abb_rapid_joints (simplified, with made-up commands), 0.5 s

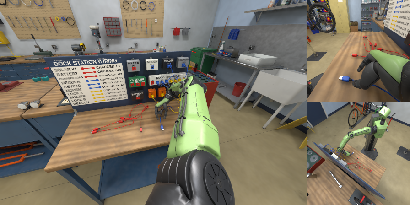R joints -57 103 47 88 96, 311 -552 52, -32 47 -82, 85 53 -2, 16, tips 15 25 125, 15 69 126, 7 43 74, -10 40 66. Torso joints 660. Base. Head -60 36. Camera 94 -76 552, 41 -70 -58, -86 -50 0
MoveAbsJ [-56.7,102.7,47.4,88.1,96.5], v10, fine, tool0;
g_MoveTo 16.1;
Set_thumb [14.9,24.8,124.7];
Set_index [15.3,68.8,125.9];
Set_middle [6.5,43.0,73.9];
Set_ring [-9.9,40.4,66.2];
Set_torso [659.8];
Set_base [0.0,0.0,0.0];
Set_head [-59.8,35.5];

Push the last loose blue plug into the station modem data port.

MoveAbsJ [-60.8,102.5,54.7,86.7,91.9], v150, fine, tool0;
g_MoveTo 15.9;
Set_thumb [15.0,24.7,124.7];
Set_index [15.2,68.6,125.9];
Set_middle [6.5,43.1,73.6];
Set_ring [-9.9,40.4,66.3];
